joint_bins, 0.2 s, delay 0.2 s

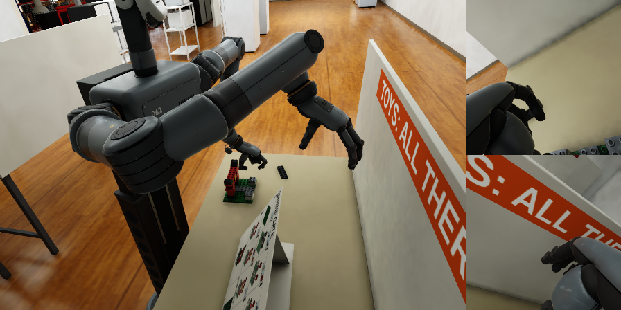R joints 94 42 -63 95 -114 90 -109, 537 50 1237, 0 0 -100, 100 0 0, 96, tips 17 -13 122, 29 106 123, 6 107 125, -18 107 121. L joints -49 94 -49 136 -41 -65 147, 153 348 866, 0 -1 -100, -77 -64 1, 26, tips 17 -17 108, 27 -75 109, 6 -43 74, -13 -40 66. Torso joints 767. Base. Camera 675 -517 1606, -49 68 -55, 84 53 -9

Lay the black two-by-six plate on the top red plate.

128 128 128 129 128 128 128 255 128 128 128 128 128 128 128 128 128 128 128 128 133 132 135 111 143 146 135 69 128 128 128 128 128 128 128 128 128 128 128 128 128 128 128 128
